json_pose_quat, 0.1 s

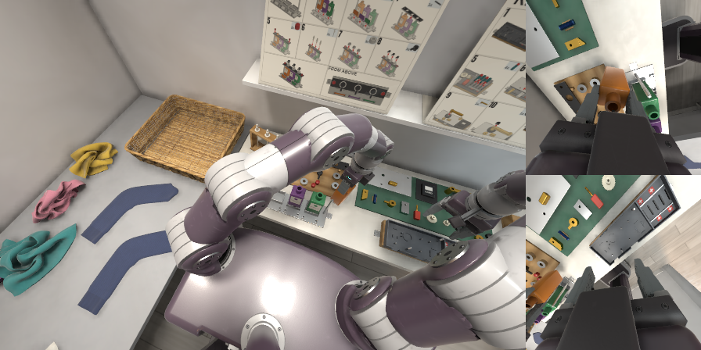R 376 -394 216, 1 1 -100, -53 -85 -1, 74. L 439 -128 159, 0 -1 -100, -87 49 0, 49. Base. Camera 5 22 824, 47 19 -86, 36 -93 0
{"right": {"position": [0.376, -0.394, 0.216], "rotation": [0.004, -0.961, 0.278, -0.002], "gripper": 0.074}, "left": {"position": [0.439, -0.128, 0.159], "rotation": [0.003, 0.506, -0.862, 0.001], "gripper": 0.049}, "base": [0.000, 0.000, 0.000]}

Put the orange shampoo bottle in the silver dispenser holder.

{"left": {"position": [0.451, -0.099, 0.165], "rotation": [-0.001, 0.628, -0.778, 0.002], "gripper": 0.038}}
